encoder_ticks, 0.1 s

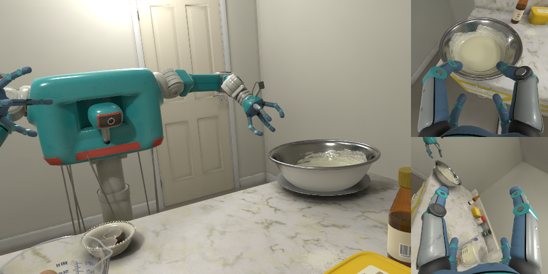R joints 26 34 12 133 -95 67 -104, 412 -179 353, 48 87 -7, 88 -47 10, 126, tips 0 -73 123, 72 0 123, 0 72 123, -72 0 123. L joints -49 75 42 140 -137 55 11, 340 523 179, 75 22 -62, 62 -56 55, 80, tips 0 47 123, 47 0 123, 0 -46 123, -46 0 124. Torso joints 526. Camera 1242 -89 393, -90 37 -22, 39 91 -10
2344,2434,2182,3563,970,2810,861,126,0,-73,123,72,0,123,0,72,123,-72,0,123,1490,2905,2522,3639,484,2675,2174,80,0,47,123,47,0,123,0,-46,123,-46,0,124,526

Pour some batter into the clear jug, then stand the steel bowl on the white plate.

2343,2434,2182,3563,970,2809,859,126,0,-73,123,72,0,123,0,72,123,-72,0,123,1500,2898,2523,3641,491,2684,2163,80,0,47,124,47,0,124,0,-47,123,-47,0,124,527
